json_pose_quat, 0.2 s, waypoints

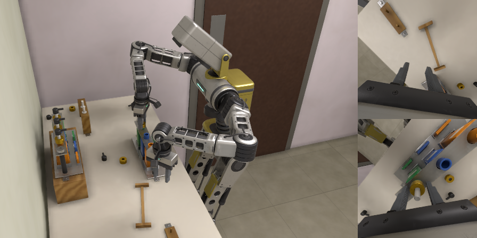R 376 -67 992, 0 0 -100, 51 86 0, 45. L 402 345 1023, 0 0 -100, 66 -75 0, 42. Base. Camera 706 1324 1983, -29 -78 -56, -94 33 3
{"right": {"position": [0.376, -0.067, 0.992], "rotation": [0.002, 0.264, 0.965, -0.001], "gripper": 0.045}, "left": {"position": [0.402, 0.345, 1.023], "rotation": [0.000, 0.936, 0.351, 0.002], "gripper": 0.042}, "base": [0.000, 0.000, 0.000]}

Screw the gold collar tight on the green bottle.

{"right": {"rotation": [0.002, 0.036, 0.999, -0.001]}}
